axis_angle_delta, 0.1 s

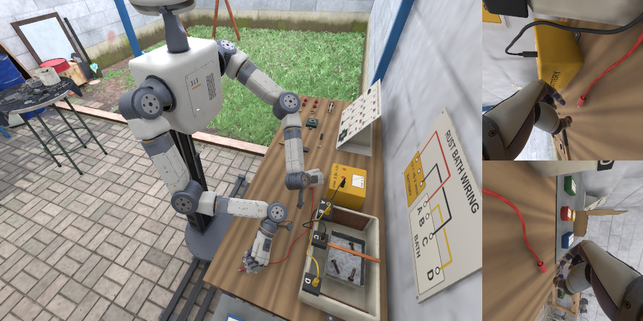R 461 -315 58, -57 -44 -69, 62 -79 0, 15, tips 15 26 124, 15 67 125, 7 43 74, -10 41 66, -22 39 60. L 538 177 58, -36 63 -69, -87 -49 0, 15, tips 15 -26 124, 15 -68 125, 6 -44 74, -10 -41 66, -22 -40 59. Base. Camera 647 -582 891, -39 60 -69, 86 50 -5

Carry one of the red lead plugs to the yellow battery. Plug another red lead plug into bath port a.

right position: 0.0 -0.1 -2.4; rotation: 0.00 0.01 1.00 1.0; gripper: 1.5; thumb: 0.1 0.0 0.0; index: 0.0 0.0 0.0; middle: 0.0 0.0 0.0; little: 0.1 0.0 0.0
left position: 1.2 0.1 -2.5; rotation: -0.24 -0.73 -0.65 0.2; thumb: 0.0 0.0 0.0; index: 0.0 0.0 0.0; middle: 0.0 0.0 0.0; ring: 0.0 0.0 0.0; little: 0.0 0.0 0.0
base: 0.0 0.0 0.0
